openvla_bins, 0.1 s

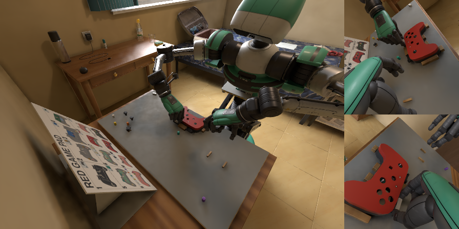R 21 24 753, 1 75 66, 72 46 -53, 12, tips 15 28 124, 15 64 126, 7 45 63, -10 43 56, -22 41 51. L 184 67 591, 2 75 67, 83 36 -42, 78, tips 15 0 124, 24 -93 125, 6 -94 125, -10 -40 66, -21 -39 60. Base. Camera 564, -2 -74 -67

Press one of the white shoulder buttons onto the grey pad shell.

128 128 128 128 128 128 42 128 128 128 128 129 128 128 128 128 128 128 128 128 128 128 128 128 128 128 128 128 208 128 128 128 128 128 128 128 128 128 128 128 128 128 128 128 128 128 128
